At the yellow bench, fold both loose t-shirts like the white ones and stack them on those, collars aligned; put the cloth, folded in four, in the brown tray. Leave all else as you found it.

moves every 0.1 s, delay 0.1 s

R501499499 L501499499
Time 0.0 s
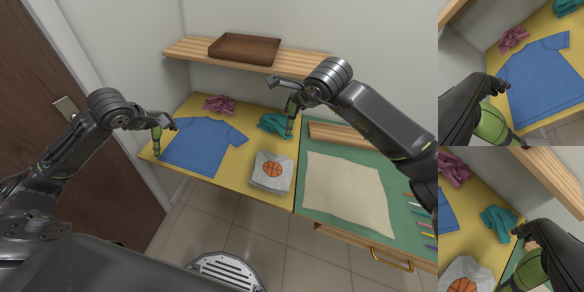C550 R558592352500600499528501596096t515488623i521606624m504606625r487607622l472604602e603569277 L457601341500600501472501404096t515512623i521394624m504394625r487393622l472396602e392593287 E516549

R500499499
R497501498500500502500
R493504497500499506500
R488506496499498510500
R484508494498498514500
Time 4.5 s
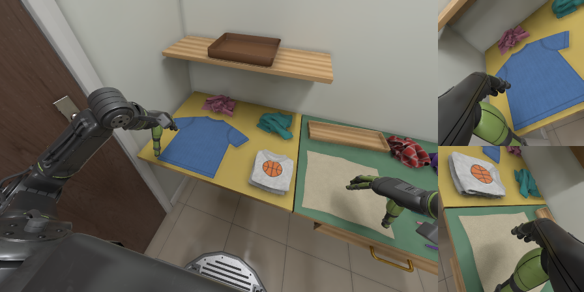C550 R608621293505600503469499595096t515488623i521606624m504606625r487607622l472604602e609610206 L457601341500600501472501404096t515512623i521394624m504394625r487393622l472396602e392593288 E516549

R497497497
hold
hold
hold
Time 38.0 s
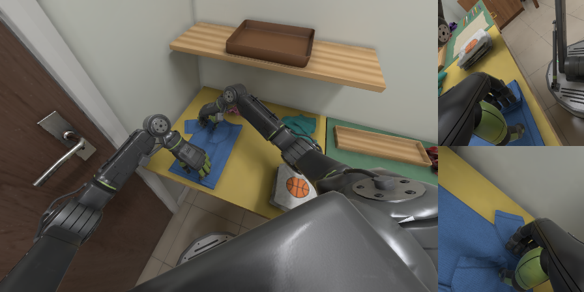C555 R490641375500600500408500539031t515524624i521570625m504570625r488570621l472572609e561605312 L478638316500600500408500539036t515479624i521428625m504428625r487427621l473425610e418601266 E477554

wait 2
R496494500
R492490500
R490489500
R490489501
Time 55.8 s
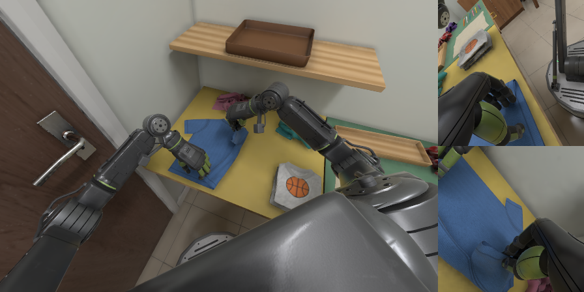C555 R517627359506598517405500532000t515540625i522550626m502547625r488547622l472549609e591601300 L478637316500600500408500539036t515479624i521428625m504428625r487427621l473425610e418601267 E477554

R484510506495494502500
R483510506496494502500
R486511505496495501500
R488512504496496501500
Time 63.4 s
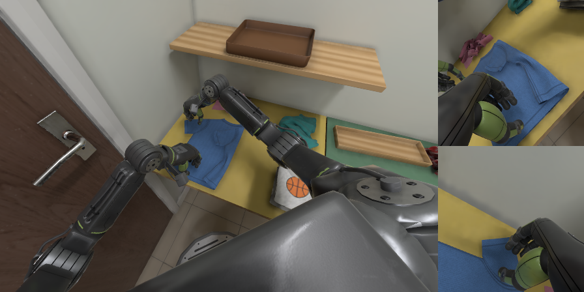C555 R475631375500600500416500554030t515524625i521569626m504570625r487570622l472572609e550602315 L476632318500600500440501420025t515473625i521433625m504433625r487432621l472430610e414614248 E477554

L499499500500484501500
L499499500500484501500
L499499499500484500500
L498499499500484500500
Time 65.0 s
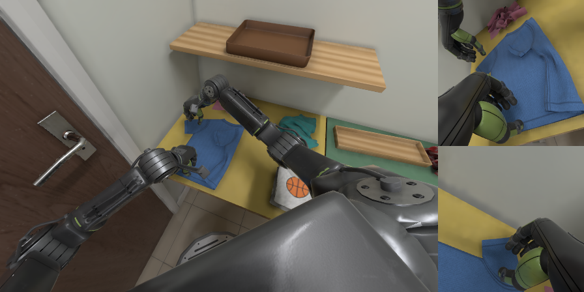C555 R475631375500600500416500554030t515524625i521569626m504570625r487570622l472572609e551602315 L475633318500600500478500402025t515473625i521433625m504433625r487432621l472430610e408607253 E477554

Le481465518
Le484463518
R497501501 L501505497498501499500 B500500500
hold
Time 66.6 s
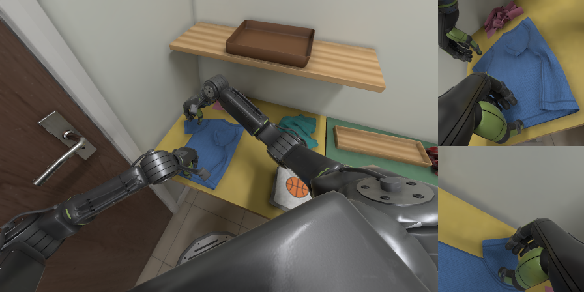C555 R475631375500600500416500554030t515524625i521569626m504570625r487570622l472572609e550602316 L476634317501600499477499403025t515473625i521433625m504433625r487432621l472430610e403599258 E477554

B477475499
B478476499
B487485500
hold
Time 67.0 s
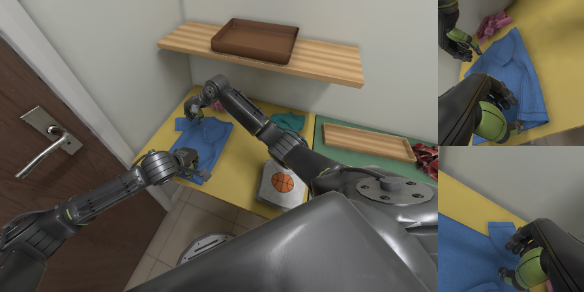C555 R475631375500600501416499554030t515524625i521569626m504570625r487570622l472572609e548603316 L476633317500600499477499403025t515473625i521433625m504433625r487432621l472430610e400599259 E477554

hold
hold
hold
hold
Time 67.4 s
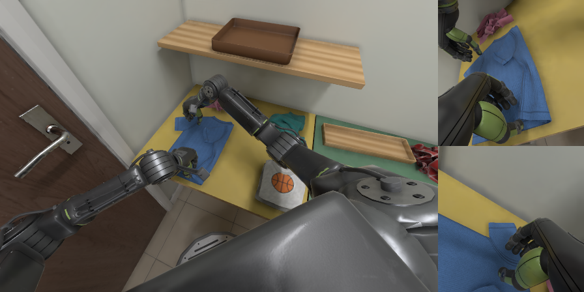C555 R475631375501600500416500554030t515524625i521569626m504570625r487570622l472572609e552602315 L476634317501600499477499403025t515473625i521433625m504433625r487432621l472430610e404599257 E477554

hold
hold
hold
hold
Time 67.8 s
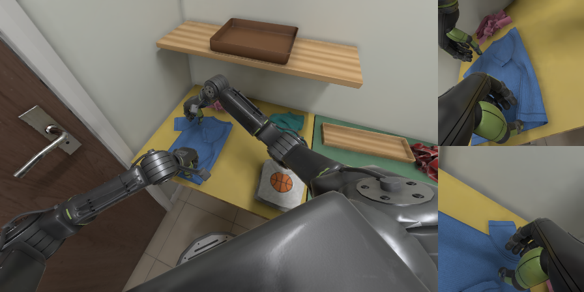C555 R475631375500600500416500554030t515524625i521569626m504570625r487570622l472572609e550602315 L476634317501600499477499403025t515473625i521433625m504433625r487432621l472430610e403599258 E477554

hold
R502498499
R504499499500501500500 B500500503
R506499499 B500499506
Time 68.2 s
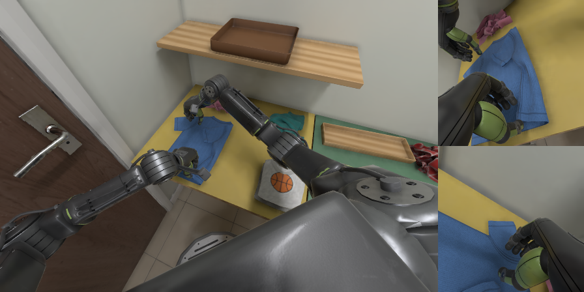C555 R476631375500600500416500554030t515524625i521569626m504570625r487570622l472572609e551602315 L476634317501600499477499403025t515473625i521433625m504433625r487432621l472430610e403599258 E477554

R507499500500502500500 B500498508
R510499501500502500500 B500498510
R513499500500502500500 B500498513
R514499500500503500500 B501498516
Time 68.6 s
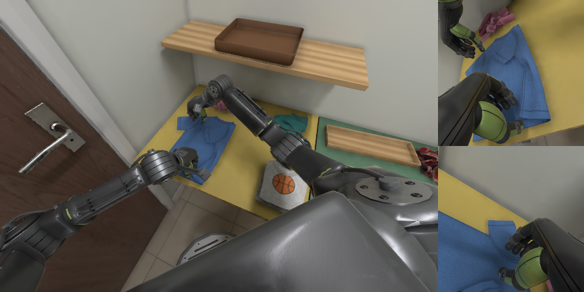C555 R479631375500600500417500556030t515524625i521569626m504570625r487570622l472572609e553603314 L476634317501600499477499403025t515473625i521433625m504433625r487432621l472430610e403599258 E477554

R516499500500504500500 B501497518
R517499500500504500500 B501497519
R519499500500504500500 B500497520
R519499499500504500500 B500497521
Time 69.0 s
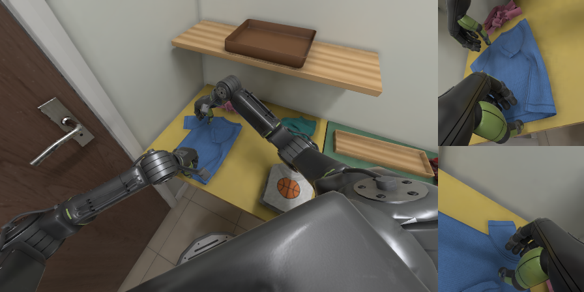C555 R487631376500600500421500561030t515524625i521569626m504570625r487570622l472572609e559604313 L476634317501600499477499403025t515473625i521433625m504433625r487432621l472430610e403599258 E477554

R521499499500505500500 B500496522
R521499499500505500500 B501496522
R521499499500504499500 B501496523
R520499498500504499500 B501496523
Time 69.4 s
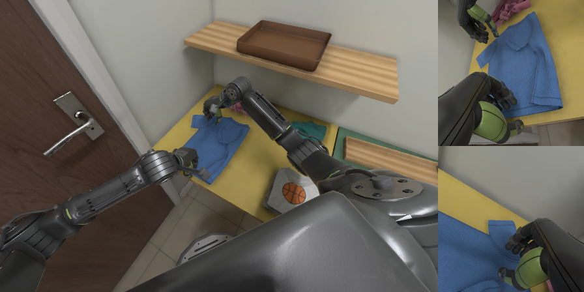C555 R496631376500600500425500567030t515524625i521569626m504570625r487570622l472572609e566605310 L476634317501600499477499403025t515473625i521433625m504433625r487432621l472430610e403599258 E477554

R519498497500504500500 B500497522
R519499497500504500500 B500497521
R517499497500504500500 B501497519
R516498497500504500500 B501497518
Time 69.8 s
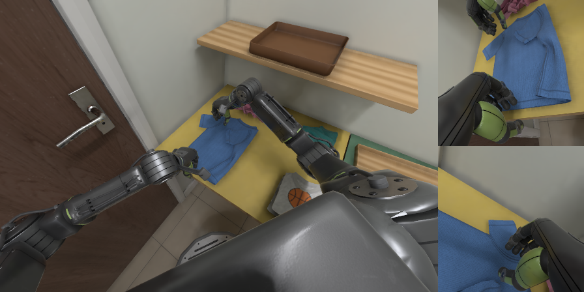C555 R504631375500600500430500571030t515524625i521569626m504570625r487570622l472572609e573605308 L476634317501600499477499403025t515473625i521433625m504433625r487432621l472430610e403599258 E477554

R515499498500504500500 B500497516
R513499498500503500500 B500498515
R510499497500502500500 B500498512
R507498497500502500500 B500498510
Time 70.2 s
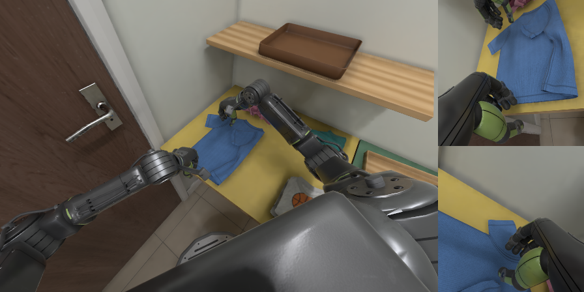C555 R511631374500600500434500575030t515524625i521569626m504570625r487570622l472572609e577605305 L476634317501600499477499403025t515473625i521433625m504433625r487432621l472430610e403599258 E477554

R506498498 B500499507
R504499498 B501499505
hold
R500499499
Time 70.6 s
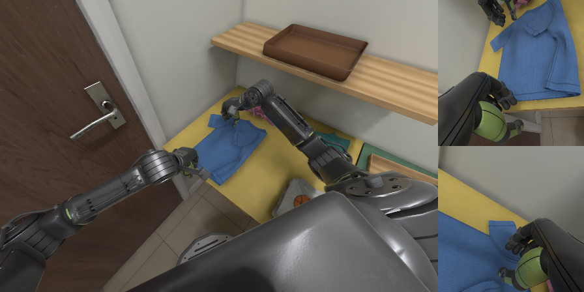C555 R513631374500600500435500576030t515524625i521569626m504570625r487570622l472572609e579605304 L476634317501600499477499403025t515473625i521433625m504433625r487432621l472430610e403599258 E477554

hold
R500498499
hold
hold
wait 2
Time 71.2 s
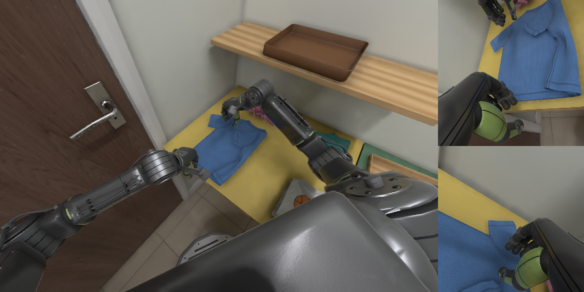C555 R513631374500600500435500576030t515524625i521569626m504570625r487570622l472572609e580605304 L476634317501600499477499403025t515473625i521433625m504433625r487432621l472430610e403599258 E477554

E502500
hold
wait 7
R495500503500497500500t500504499i500497499m500499500r500498500l500498500 L499499504500493500500
R490501507500494500500t500508499i500495499m500498500 L498499509500486500500
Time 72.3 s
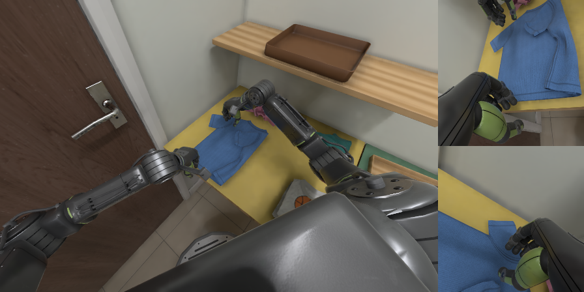C555 R514631374500600500435500576030t515524625i521569626m504570625r487570622l472572609e580605304 L476634318501600499478499403025t515473625i521433625m504433625r487432621l472430610e403599258 E477554

R488502509500493500500t500503500i500498500m500499500 L498499511500483500500
R488502509500493500500t500505499i500497500m500499500 L498499511500483501500
R488501508501493500500t500497500i500502500 L498499511500483501500
R488501508501493500500t500497500 L498499511501484500500
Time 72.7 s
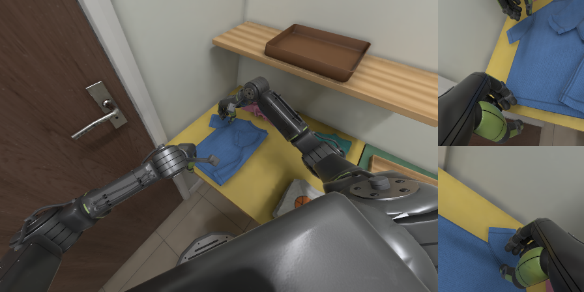C555 R509633378500600499427500568021t515530624i521565625m504568625r487568622l472570609e575604307 L476634323501600499503499400025t515473625i521433625m504433625r487432621l472430610e409601261 E477554

R488501509500493500500 L498499510501484500500
R488501508500493500500 L498499510500483501500
R489502508500493500500 L498499511500483501500
R489501509501493500500 L498499511500483500500e516499510
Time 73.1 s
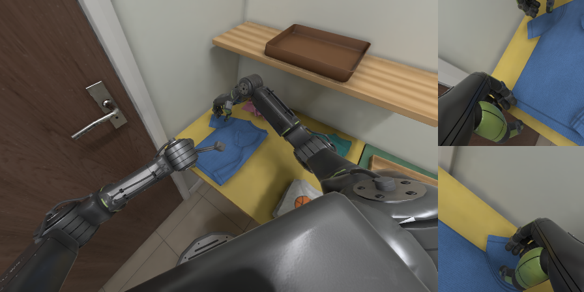C555 R504634382500600500420500560026t515527624i521567625m504568625r487568622l472570609e570602311 L475634328501600499529499404025t515473625i521433625m504433625r487432621l472430610e417603264 E477554

R488501508501493500500 L498499511500484500500e516498510
R488502508500493500500 L498499511501484501500e518498509
R488501509500493500500 L498499510501483501500e519498509
R489501509501493500500 L498499510500483500500e518497509
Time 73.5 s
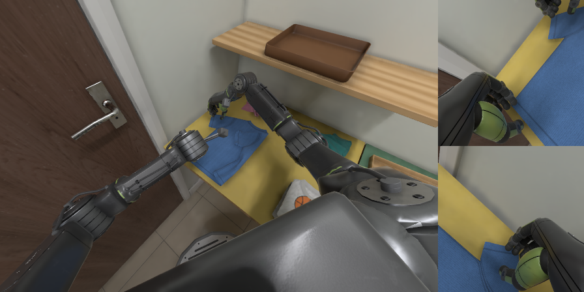C555 R499635387500600500414500551026t515527624i521567625m504568625r487568622l472570609e563600315 L474634334500600500552500415025t515473625i521433625m504433625r487432621l472430610e424603268 E477554

R489502508501493500500 L498499511500484500500e516493512
R489502507500494500500 L498500510500485501500e512489513
R492503504 L497503507500491501500e505490509
R497504502500499500500 L496505504e498494504
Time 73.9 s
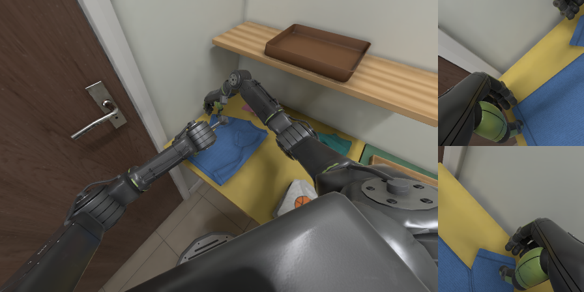C555 R494637391500600500409500542026t515527624i521568625m504568625r487568622l472570609e556596319 L474634338500600500570500429025t515473625i521433625m504433625r487432621l472430610e431600273 E477554

R499505500 L495507503e495496502
R499505500 L495508502e495497501
R499505500 L495507502e497498500
R498505500 L495507502
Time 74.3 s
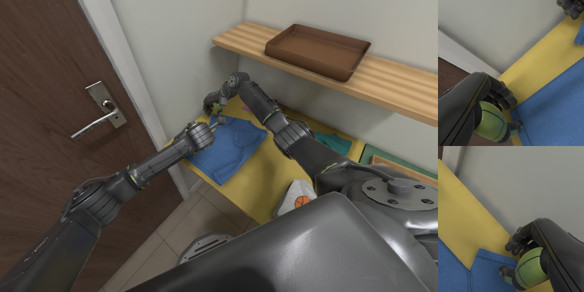C555 R494640392500600500409500542026t515527624i521568625m504568625r487568622l472570609e554596319 L472638340500600500571500429025t515473625i521433625m504433625r487432621l472430610e430598274 E477554

R498506500 L495508502
R499505500 L496507502
R499502499 L497504501
hold
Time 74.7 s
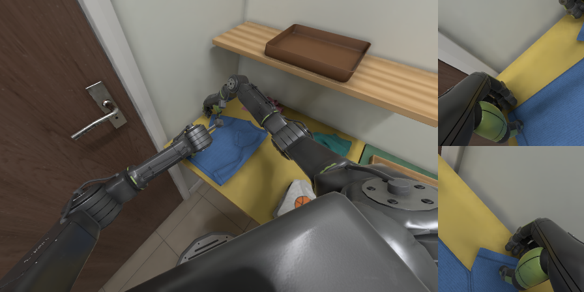C555 R494643392500600500409500542026t515527624i521568625m504568625r487568622l472570609e553596319 L470642342500600500571500429025t515473625i521433625m504433625r487432621l472430610e429598274 E477554

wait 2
R500499499
L500499499
R500500499 L500501499
R499502499 L500503499
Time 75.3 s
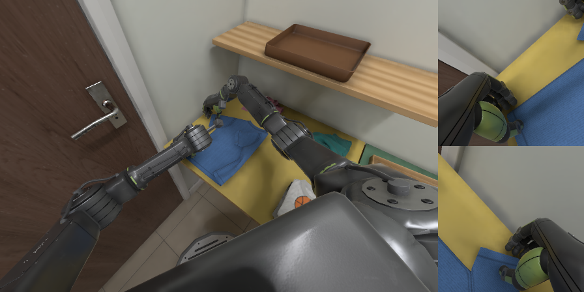C555 R493643392500600500409500542026t515527624i521568625m504568625r487568622l472570609e553596319 L470642342500600500571500429025t515473625i521433625m504433625r487432621l472430610e429598274 E477554

R499503499 L500504499
R500503499 L500503499
L499502499
hold
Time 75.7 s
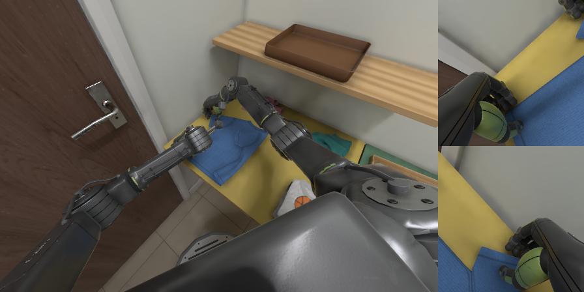C555 R493645392500600500409500542026t515527624i521568625m504568625r487568622l472570609e552597319 L470643342500600500571500429025t515473625i521433625m504433625r487432621l472430610e430599273 E477554

hold
R499499499
R499500499
hold
hold
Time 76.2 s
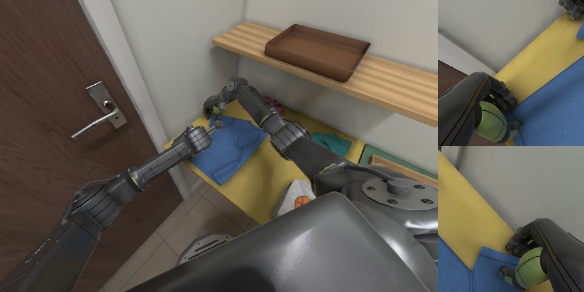C555 R493645392500600500409500542026t515527624i521568625m504568625r487568622l472570609e552597319 L470643342500600500571500429025t515474625i521433625m504433625r487432621l472430610e429599273 E477554

hold
R500500499
R500501499t500499501
Lt500501499
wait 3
Lt500500501
R500501498 L500500499i500499500
R500500498 L500499499
hold
L499499498
Rt500499500
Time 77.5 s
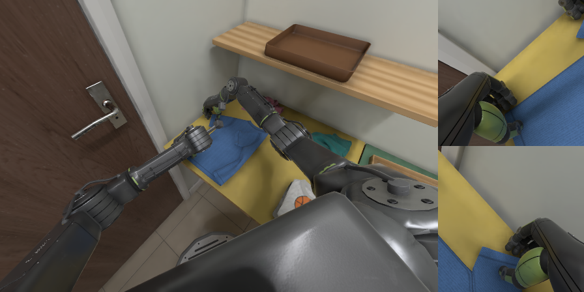C555 R493645392500600500409500542026t515527625i521568625m504568625r487568622l472570609e552597319 L470643342500600500571500429026t515474624i521432625m504433625r487432621l472430610e430599273 E477554

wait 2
R501500498t500505500i500496500m500495500r500495500l500495500 Lt500495500i500504500m500504500r500504500l500505500
R502500498 L501499498i500505500
R503500498t500505500m500495500r500494500l500495500 L502499497t500495500m500505500r500505500l500506499
R502500498t500506500i500496500m500495500r500494500l500495500 L502500497t500495500i500505500m500505500r500505500l500507499
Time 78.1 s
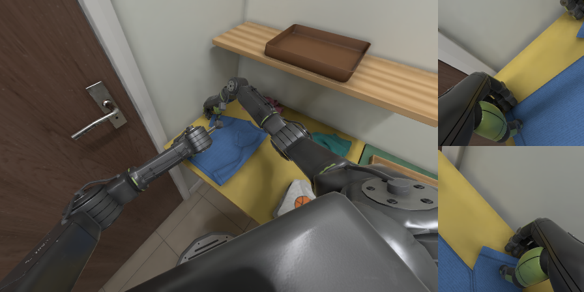C555 R494645392500600500409500542020t515529625i521565625m504564625r487564622l472566609e552597319 L470643342500600500571500429020t515471624i521435625m504436625r487435621l472434610e430599273 E477554

R502500498t500505500i500496500m500495500r500494500l500495500 Lt500496500i500505500m500505500r500505500
R502500497t500505500i500496500m500495500r500494500l500495500 L501499498t500496500i500505500m500505500r500505500l500505500
R502500497t500506500i500496500m500495500r500494500l500495500 L501500497t500495500i500505500m500505500r500505500l500504500
R502500498t500506500i500496500m500495500r500494500l500495500 L501500497t500495500i500505500m500505500r500505500l500504500
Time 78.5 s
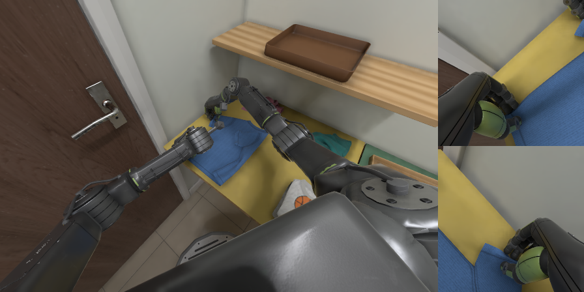C555 R495645392500600500409500542010t515535625i521560625m504559625r487557622l472560609e554597319 L471643341500600500571500429010t515466625i521441625m504442625r487441621l472441609e430599273 E477554

R502500498t500506500i500496501m500495500r500494500l500495500 L501500498t500495500i500505500m500505500r500505500l500505500
Rt500507500i500495500m500495500r500494500l501495500 L501500498t500495500i500506500m500505500r500505500l500505500
R501500498t500507500i500494500m500494500l501495500 Lt500494500i500506500m500505500r500505500l501505500
Rt500507499i500493499m500494500r500497499l500495500 Lt500493500i500507499m500505500r500505500l501505500
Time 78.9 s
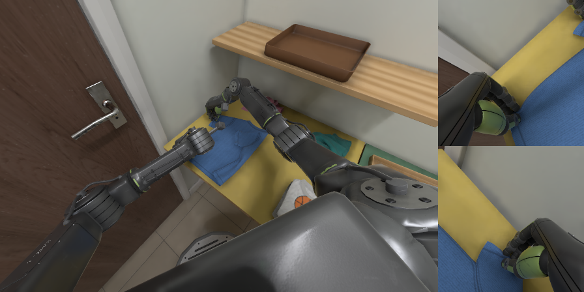C555 R496645391500600500409500542000t515540625i521556626m504553626r487550622l472554609e554598318 L472643340500600500571500429000t515462625i521446626m504447625r487447622l472447609e430600273 E477554

Ri500492499m500494499l500496500 Lt500492499m500505499r500505500
Rt500507498i500494498m500497498 Lt501490497i499507498m500503499
Rt501520493i499490496m501494496 Lt502477491i498513495m501506497
Rt503532487i498485494m501491495 Lt504466483i498519491m501509494
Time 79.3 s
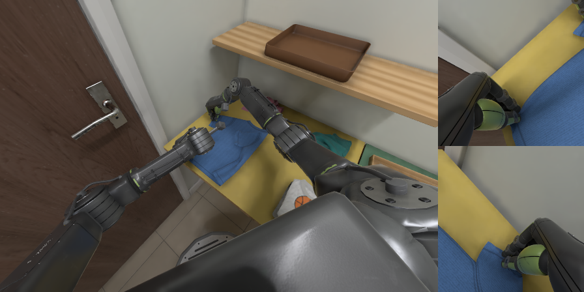C555 R496645391500600500409500542000t515540626i521552626m504550627r487547621l472549609e555598318 L472643340500600500571500429000t515461626i521449626m504450626r487453622l473451609e430600273 E477554

Rt505541481i498481491m501488494 Lt505463481i498521490m501510494
Rt505540481 Lt505466482
hold
Lt506473485
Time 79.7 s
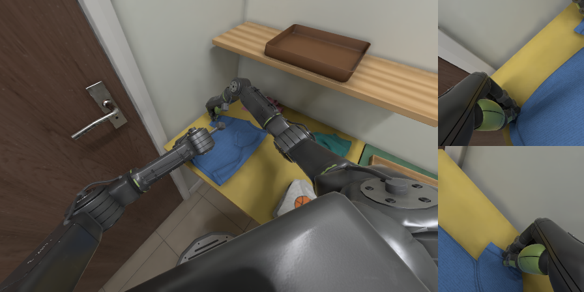C555 R496645391500600500409500542000t514545625i521552626m502550626r487547621l472549609e555598318 L472643340500600500571500429000t513452623i521450625m504452625r487454622l473451609e430600273 E477554

hold
R500497498 L500498499e498497502
R501493497 L501495498e497494504
R502490497 L501494497e497493504
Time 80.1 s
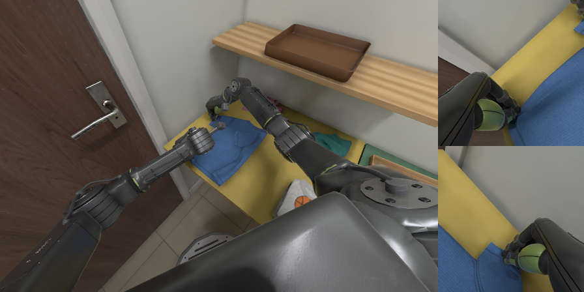C555 R496644391500600500409500542000t515546625i522553626m502549626r487547621l472549609e555598318 L472643340500600500571500429000t513452623i522450626m504451625r487454622l473451609e430599273 E477554

R502489497 L501493497e497493504
R502489497 L501493498e498494504
R502489497 L501494498
R501492497 L500495498
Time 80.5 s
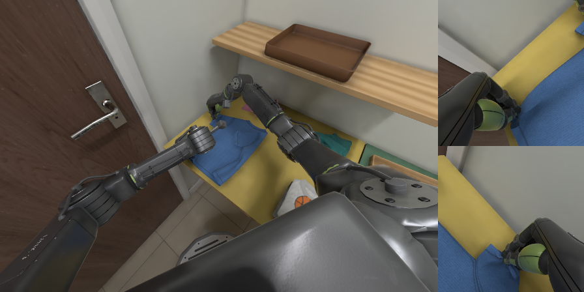C555 R497640390500600500409500542000t515546625i522553626m502549626r487547621l472549609e557598318 L472640339500600500571500429000t513452623i522450626m504451625r487454622l473451609e429596275 E477554

R500496498 L500497499
hold
hold
Lt502499500i499503499m500500499r500496500l500496500
hold
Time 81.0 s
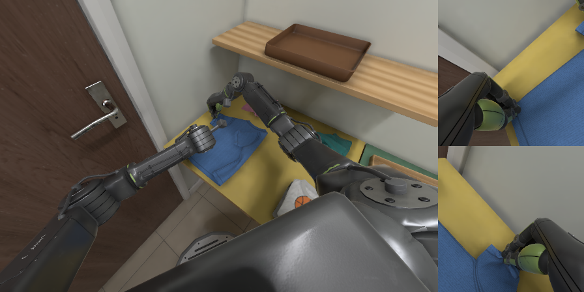C555 R497639390500600500409500542000t515546625i522553626m502549626r487547621l472549609e558597318 L473640339500600500571500429000t513452623i522450626m504451625r487453622l473451609e429596275 E477554

Lt501500499i500502499m499499500
Lt501498498i500504499m499500500
Lt501498498i500503499m499500500
Lt500502500i500499500m500499501
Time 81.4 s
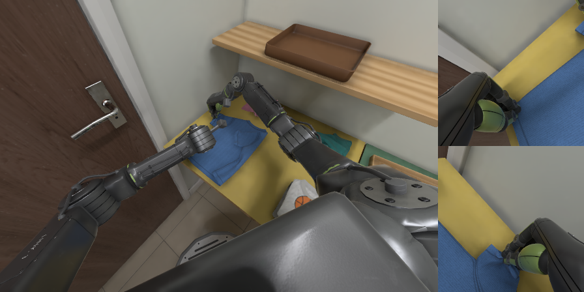C555 R497639390500600500409500542000t515546625i522553626m502549626r487547621l472549609e558597318 L473640339500600500571500429000t514455623i522449626m503450625r487450622l473448609e429596275 E477554

Lt500501500i500501500
Lt500499499m500499500
hold
hold
L499499499501499500500t500499500r500499500l500499500
